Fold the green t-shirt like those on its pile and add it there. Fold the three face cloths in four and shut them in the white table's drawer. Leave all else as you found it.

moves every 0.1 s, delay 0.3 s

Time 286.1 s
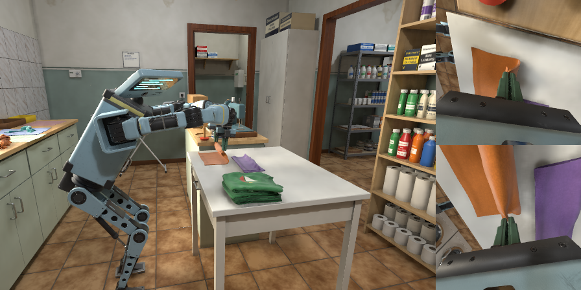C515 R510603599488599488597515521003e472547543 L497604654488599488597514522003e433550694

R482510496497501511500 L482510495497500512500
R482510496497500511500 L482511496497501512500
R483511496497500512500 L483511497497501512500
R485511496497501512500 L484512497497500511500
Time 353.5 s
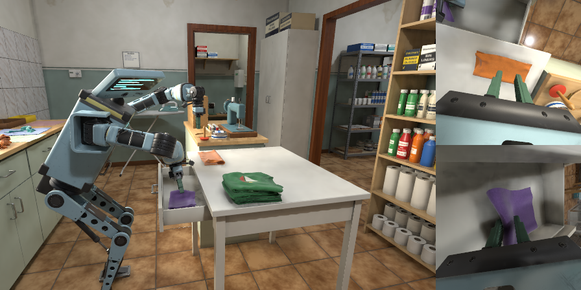C515 R458642538527580446518441421042e446568497 L472574623500600500475500597027e410526669

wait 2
R498500507
R496499514501500501500e504494514
R494498521502499501500e506488520
R494496524503499501500e505492520
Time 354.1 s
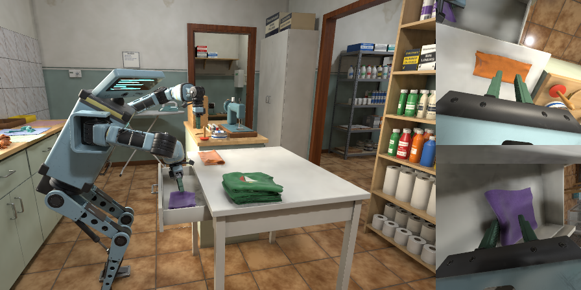C515 R458642539527580446518441421042e446569498 L472574623500600500475500597027e410526669

R495495522505500502500e503495512
R498492518507500502500e501496504
R499487515509500502500
R501480514512500503500
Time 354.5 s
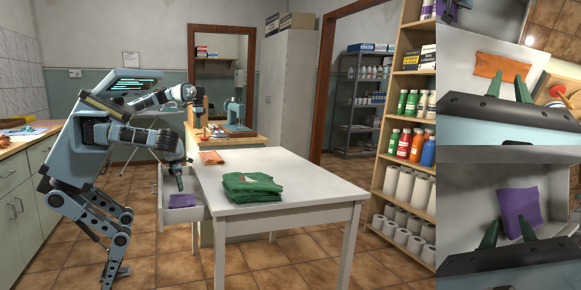C515 R455641548526582450519445419042e448565506 L472574623500600500475500597027e410526669

R502476512513500503500
R503474510513500503500
R503474507512500503500
R504476504512500503500
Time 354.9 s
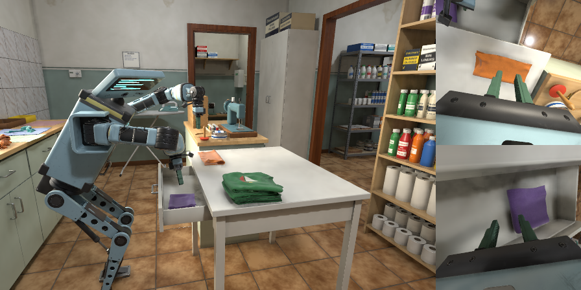C515 R455633555523590463521459411042e447561501 L472574623500600500475500597027e410526669

R505477503512500503500e492489477
R506476503512500503500
R507476503512500503500
R507478501512500503500e491502480
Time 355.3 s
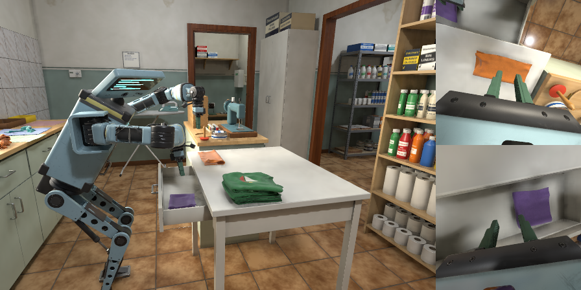C515 R457622558519596481523477405042e444557491 L472574623500600500475500597027e410525669

R507481500510500502500e492500484
R505487499507500502500e494499489
R503492500
hold
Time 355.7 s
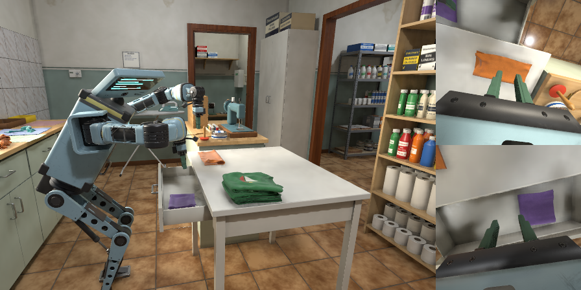C515 R460612559515599499523495403042e441555482 L472575623500600500475500597027e410526669

hold
hold
R500502497 L500501500500504500540
R499504494500500501500 L501502500500509500540
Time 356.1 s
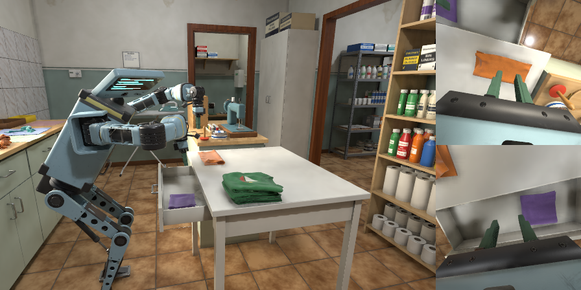C515 R461609558513599503523500403042e440555481 L472574623500600500475500597027e410525669

R499505492 L502503500501513500540
R499506490500500501500 L503503500501517499500
R498507488499500502500 L503504500501518499500
R498508489 L502504500501518499500
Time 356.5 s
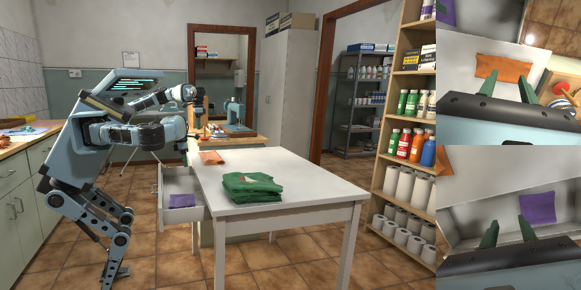C515 R461611556512599503523500403042e439556479 L473575623500600500490500600067e411526669

R499508489500500502500 L503505499501519499500
R499507489 L503505500501519500500
R499507490500501502500 L503505500501518500500
R498507490499501502500 L503504500501518499500
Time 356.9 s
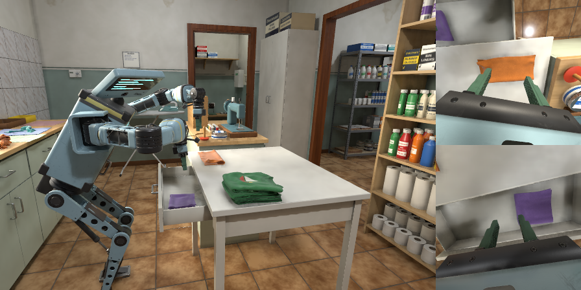C515 R460614551510599502523500403042e436558475 L474577623501600501516499599070e411528669

R498507490 L503505500501519499500
R499507490499500501500 L503505500501519499500
R499507491500500502500 L503505500501518500500
R499507492500500502500 L503505500501518500500
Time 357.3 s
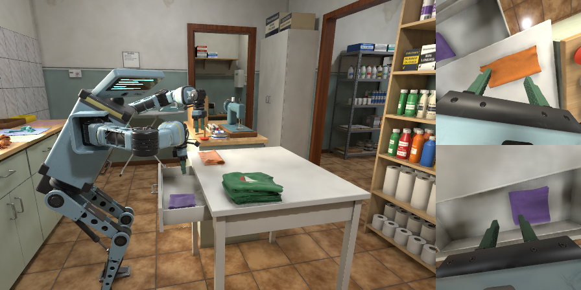C515 R459617547508600502522500403042e434559472 L475579623503600502543497590070e412530668

R499507492 L503505500501518499500
R499507492499500501500 L503505500501518499500
R499507492499500502500 L503506500501518499500
R500507493500500502500 L504506499501519499500
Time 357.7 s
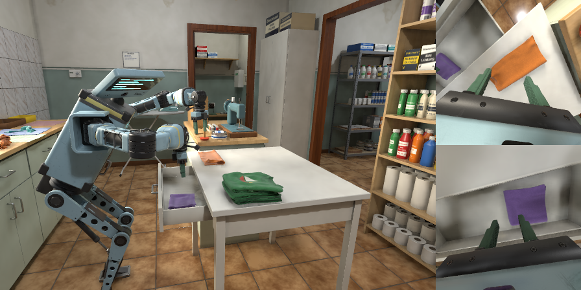C515 R459620543505600501522500403042e432561469 L476581622504600502567496574070e413532668

R500507494500500502500 L504505500501519500500
R499507494 L503505500501518500500
R499507495499500501500 L503506500501518499500
R499507495499500502500 L503506500501518499500e500502501
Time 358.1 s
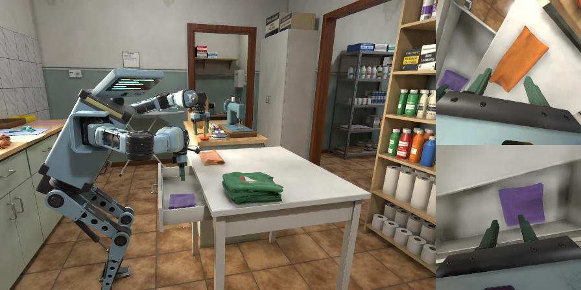C515 R459623539503600501523500403042e431562467 L478584622505600502585494552070e414535668

R500507496e499499498 L503506500501518500500e501501499
R500507496 L504505499501519500500
R500506496 L504506500502519500500
R500507497 L503507500502518500500
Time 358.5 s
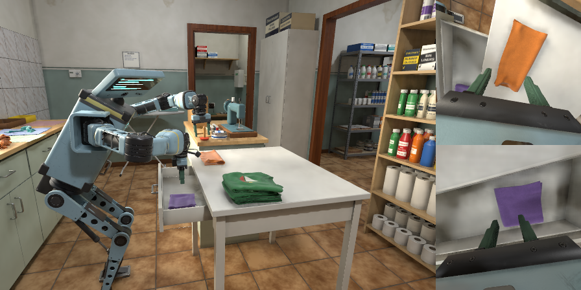C515 R458627537500600500523500403042e430562466 L479586622507600502596493526070e414536668

R500507497 L503507500502518499500
R500508497 L504506500502518499500
R500507497 L504506501502518500500
R500507497 L504506500502518500500
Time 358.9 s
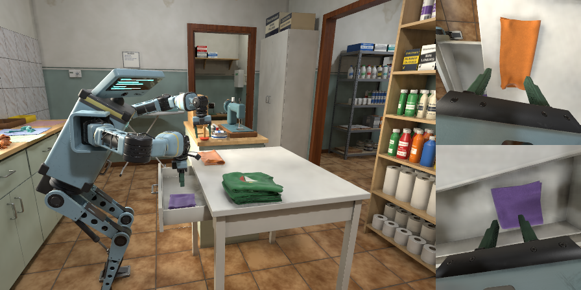C515 R458630536500600500523500403042e429563466 L481589622508600503600492497070e415538668

R500507497 L503507500502518500500
R500507498 L503507500502518500500
R500507498 L504507500502519499500
R500507497 L504507500503519499500
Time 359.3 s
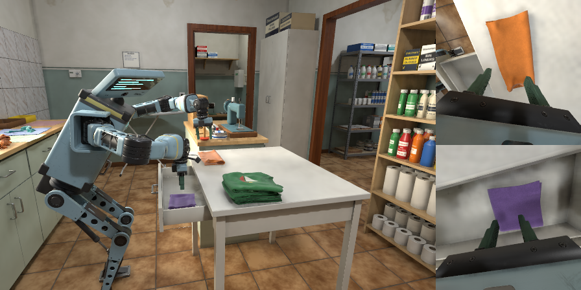C515 R458633534500600500523500403042e428565465 L482592622509600503595493469070e416540667

R500507497 L504507500503518500500
R500507498 L504507500502518500500
R500508498 L504508500502518500500
R500508498 L504508500502518500500
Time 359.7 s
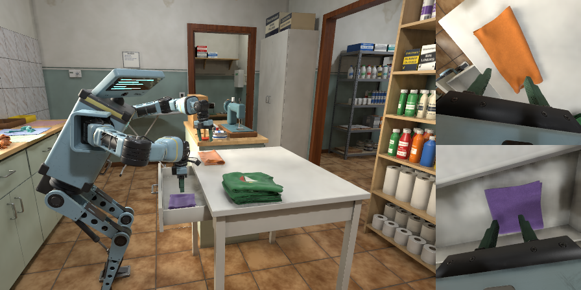C515 R458636533500600500523500403042e428566464 L484595622510599504582494443070e416542666

R500507498 L504507500502518500500
R500506498 L504507500502518499500
R500507499 L504508500502518499500
R500507499 L504508501502518500500
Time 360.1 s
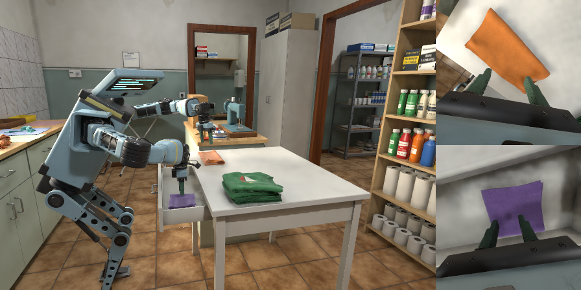C515 R458639532500600500523499403042e428567464 L486599622511599504563496422070e417544666

R500507500 L505508500502519500500
R500507500 L504507500502518500500
R500506500 L503506500502514500500
R500504500 L502505500502510500500
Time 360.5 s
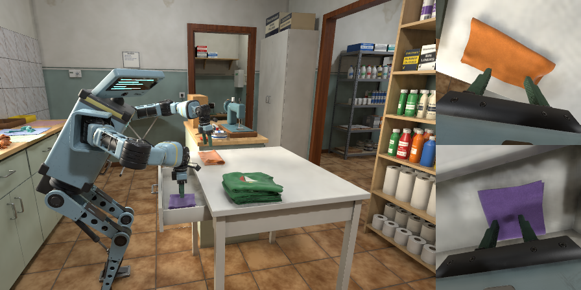C515 R458643532500600500523499403042e427568464 L488602622513599503538498408070e418547666

L501503500501505500500
hold
hold
hold
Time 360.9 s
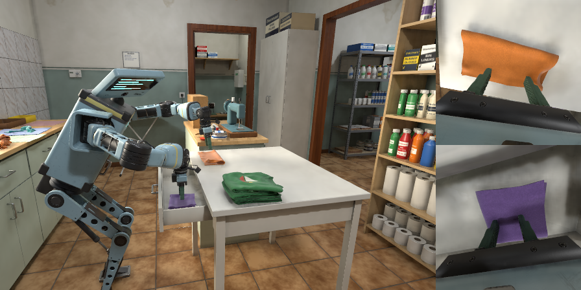C515 R458644532500600499523499403042e427569465 L489604622513599503523500403070e418548665

R500501500
hold
R500501500
R500501500
R500501500
R500501500
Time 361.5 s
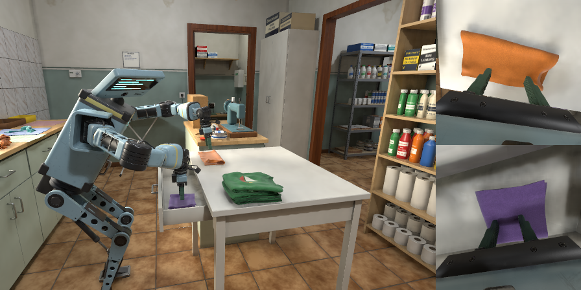C515 R458645532500600499523499403042e428569465 L489604622513599503523500403070e418548665

R500502500
hold
R500501500
R500501500
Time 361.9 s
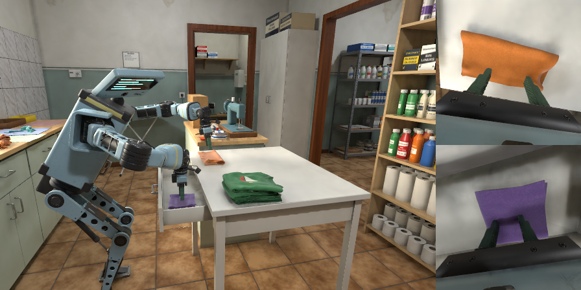C515 R458645532500600499523499403042e428570465 L489604622513599503523500403070e418548665

hold
hold
hold
hold
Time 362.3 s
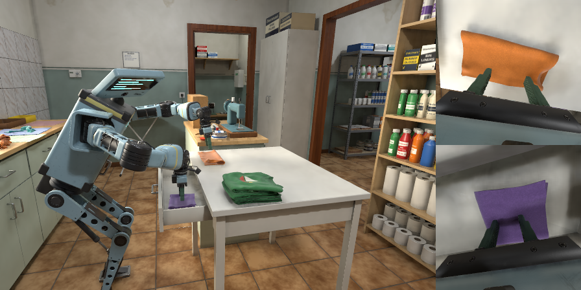C515 R458646532500600499523499403042e428570465 L489604622513599503523500403070e418548665

R500501500
hold
R500501500
R500501500
R500501500
R500501500
hold
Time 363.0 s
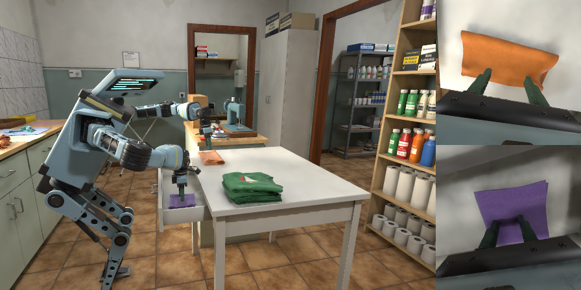C515 R458646532500600500523499403042e428570465 L489604622513599503523500403070e418548665

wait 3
R500501500
hold
R500501500
R500501500
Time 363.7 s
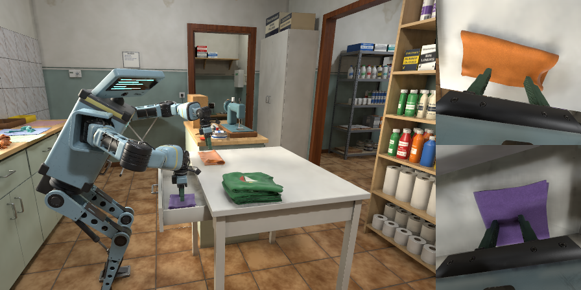C515 R458647532500600499523499403042e428570465 L489604622513599503523500403070e418548665

R500502500
hold
hold
hold
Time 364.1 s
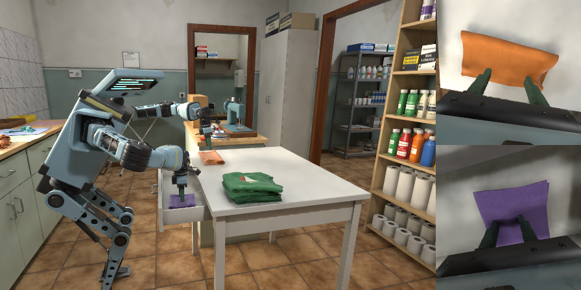C515 R458647532500600500523499403042e428570465 L489604622513599503523500403070e418548665

hold
hold
R500501500
hold
hold
R500501500
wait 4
R500501500
R500501499
R501501497
R501501495
R502501492
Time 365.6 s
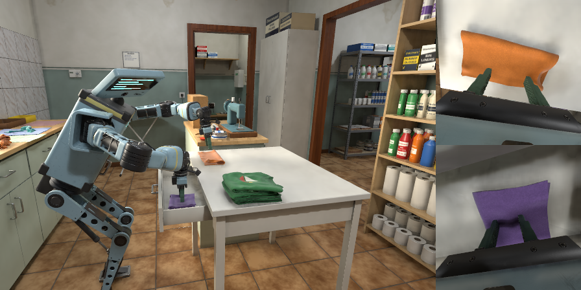C515 R458648532500600499523499403042e428571465 L489604622513599503523500403070e418548665

R502501490
R503501489
R503501488
R503501487
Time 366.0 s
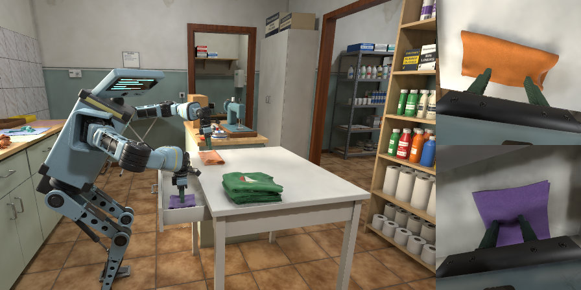C515 R459648529500600500523499403042e426570463 L489604622513599503523500403070e418548665

R503501487
R503501487
R503501487
R503501488
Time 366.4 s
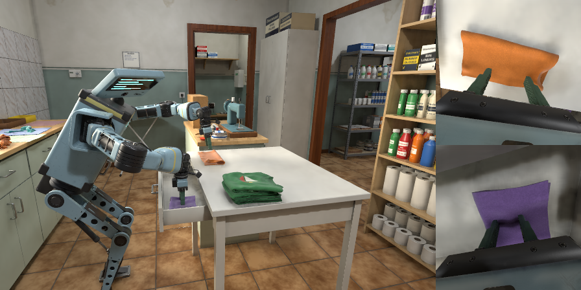C515 R460648524500600500523499403042e423570460 L489604622513599503523500403070e418548665

R503501490
R502501491
R502501494
R501501496
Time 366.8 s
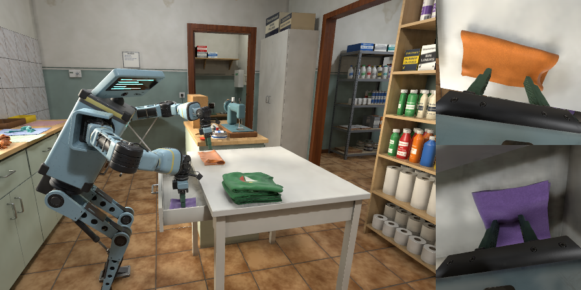C515 R461648519500600500523500403042e420569458 L489604622513599503523500403070e418548665

hold
hold
hold
R500494499 L501502500
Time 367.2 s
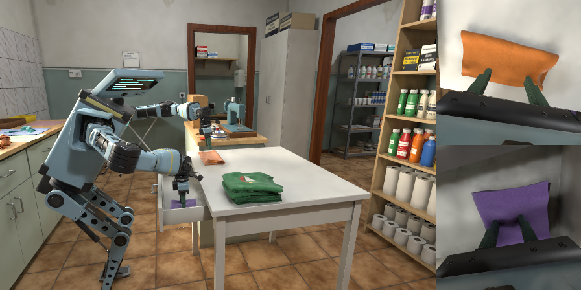C515 R462648516500600500523500403042e419569457 L489604622513599503523500403070e418548665

R500485499 L501504501
R501477500501500501500 L501506501500501499500
R500471500 L501507502
R501468500 L501509502
